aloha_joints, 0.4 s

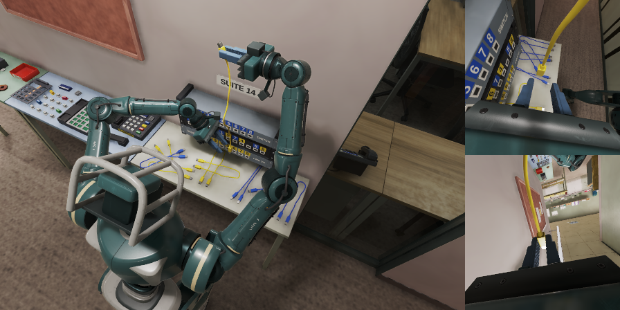R joints 128 21 -60 41 140 -77 -28, 466 -56 1496, 14 98 -12, -99 14 0, 14. L joints 121 26 -106 92 139 -51 143, 467 -45 1066, 4 -65 -76, -100 0 -5, 34. Torso joints 308. Base. Camera -128 -345 1929, 54 23 -81, 44 -90 4
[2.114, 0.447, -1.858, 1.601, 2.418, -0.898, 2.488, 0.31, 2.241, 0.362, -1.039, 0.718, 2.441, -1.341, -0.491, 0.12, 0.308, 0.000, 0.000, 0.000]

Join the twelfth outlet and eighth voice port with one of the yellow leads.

[2.096, 0.388, -1.856, 1.541, 2.440, -0.885, 2.449, 0.31, 2.238, 0.366, -1.039, 0.728, 2.442, -1.336, -0.489, 0.00, 0.309, 0.000, 0.000, 0.000]
